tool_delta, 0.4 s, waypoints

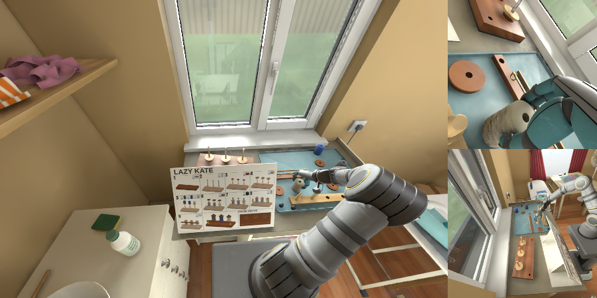R 382 655 427, 0 100 0, -44 -1 90, 39, tips 13 13 105, 17 64 106, 3 64 105. Base. Camera 717, 0 69 72, 100 0 0

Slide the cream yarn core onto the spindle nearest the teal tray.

R516529442501500501485t501514498i500491499m500495499 B500500500
